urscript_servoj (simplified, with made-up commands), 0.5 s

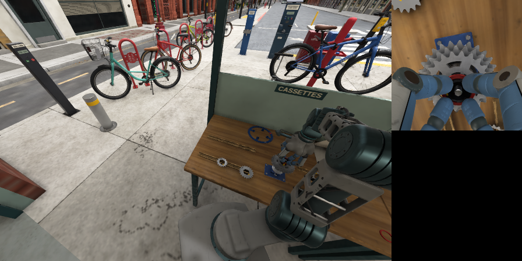R joints 93 -50 3 116 0 61 49, 280 -383 148, 0 0 -100, -4 -100 0, 22, tips 0 -20 157, 22 0 157, 0 22 157, -19 0 157. Torso joints 595. Base. Head -12 45. Camera 19 146 719, 69 -15 -71, -21 -98 0
servoj([1.6249, -0.8665, 0.0473, 2.0282, 0.0007, 1.0695, 0.8481])
rq_move(219)
set_thumb([0.000, -0.020, 0.157])
set_index([0.022, 0.000, 0.157])
set_middle([0.000, 0.022, 0.157])
set_ring([-0.019, 0.000, 0.157])
set_torso([0.595])
set_base([0.000, 0.000, 0.0000])
set_head([-0.2110, 0.7866])

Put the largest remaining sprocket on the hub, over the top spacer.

rq_move(188)
set_thumb([0.000, -0.031, 0.157])
set_index([0.031, 0.000, 0.157])
set_middle([0.000, 0.031, 0.157])
set_ring([-0.031, 0.000, 0.157])
set_base([0.000, 0.000, 0.0002])
